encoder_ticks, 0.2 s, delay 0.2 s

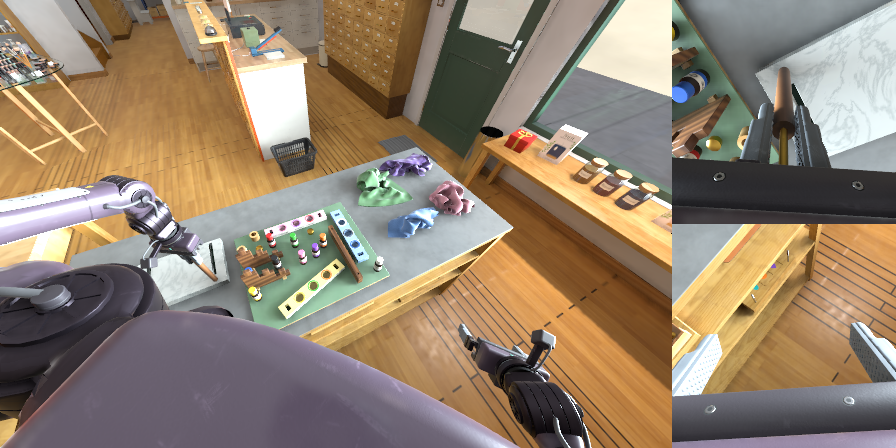R joints -46 19 7 136 -13 -49 28, 369 -259 193, 64 0 -77, 1 -100 0, 110. L joints 72 107 -104 101 -59 0 -79, 243 569 176, 0 0 -100, -31 95 0, 17. Torso joints 889. Base. Camera 119 33 793, 56 25 -79, 41 -91 0
1530,2263,2129,3592,1898,1489,2367,110,2873,3268,870,3192,1374,2046,1145,17,889,0,0,2048

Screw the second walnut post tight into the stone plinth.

1531,2263,2128,3590,1899,1490,2366,110,2814,3263,909,3195,1396,2057,572,0,890,0,0,2048
